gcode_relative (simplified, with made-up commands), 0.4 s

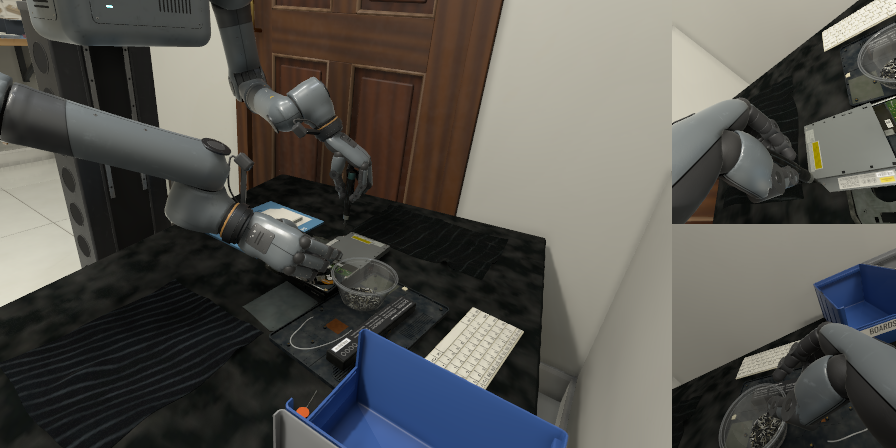R 551 0 628, 30 81 -50, 94 -35 1, 8, tips 17 29 123, 25 63 125, 6 44 75, -13 40 66. L 424 250 624, -5 5 -100, -92 -40 3, 8, tips 16 -34 123, 25 -58 124, 6 -59 124, -14 -43 56. Base. Camera 883 -468 960, -50 74 -44, 81 59 7

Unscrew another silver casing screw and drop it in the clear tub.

T2 G91 G1 X0.8 Y3.8 Z-0.9 A-2.7 B0.2 C-45.4 S0.0
